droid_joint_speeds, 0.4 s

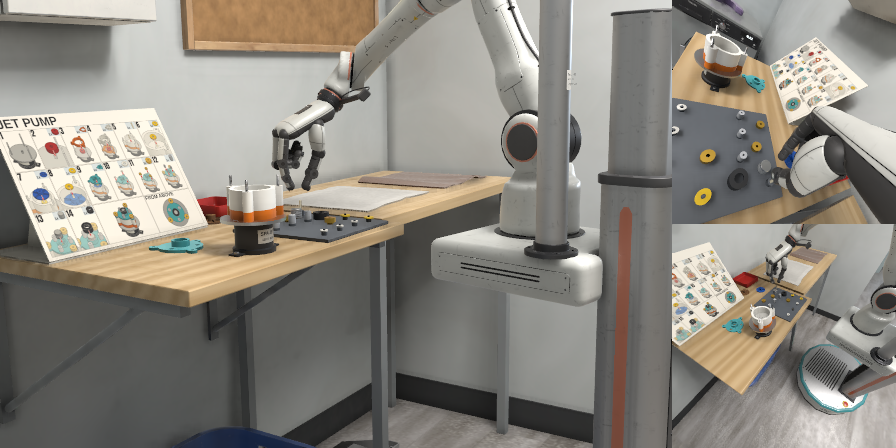R joints 2 18 103 32 63 -115, 616 128 939, 2 6 -100, 39 92 6, 5, tips 21 48 176, 22 85 178, 9 62 105, -14 57 94, -30 56 84. Torso joints 462. Base. Camera -777 1357 1174, 71 -68 -18, -70 -72 -2

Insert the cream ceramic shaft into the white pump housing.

[0.07, 0.08, -0.01, 0.08, -0.06, -0.05, 0.96, 0.000, 0.000, 0.000, 0.000, 0.000, 0.000, 0.000, 0.000, 0.000, 0.000, 0.000, 0.000, 0.000, 0.000, 0.000, 0.000, 0.000, 0.000, 0.000]
